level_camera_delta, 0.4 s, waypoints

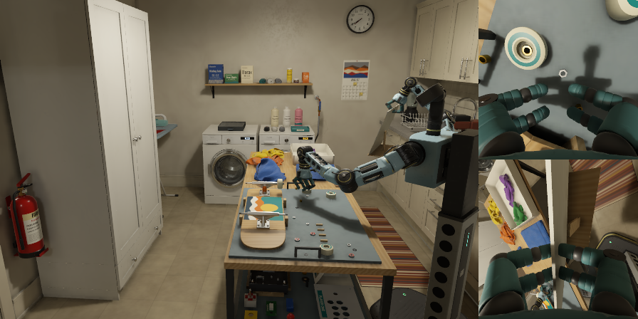R 980 327 2290, -37 90 23, 76 44 -48, 0, tips 19 -7 107, 19 5 107, -19 6 108, -19 -7 108. L 348 689 1844, 0 100 -1, 50 0 -87, 24, tips 19 20 109, 19 -20 109, -19 -20 109, -19 20 109. Base. Camera 738, 0 26 96, 100 1 0

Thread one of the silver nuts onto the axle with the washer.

R500499500500500500500t500509491i500487489m500486489r500516482 L511505492500465500501t500501500i500500500m500499500r500501500 B500500500
